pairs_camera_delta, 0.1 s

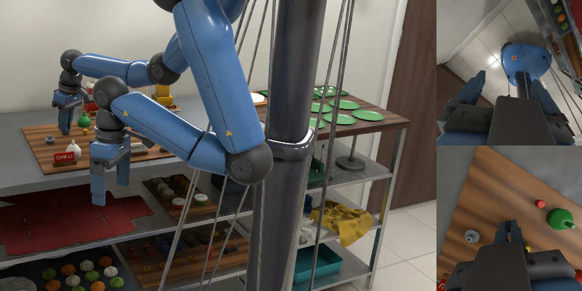R -503 -65 1751, -24 87 42, 37 -32 87, 11. L -240 99 1198, -7 92 38, 34 -33 88, 94. Base. Camera 673, 7 -92 -38

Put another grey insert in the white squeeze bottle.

R: position x=+1 y=-9 z=-3 rotation rx=+0.0 ry=+0.5 rz=+0.2 grip=-11 | L: position x=+0 y=+0 z=+0 | base forward=+0 left=+0 turn_left=+0.0
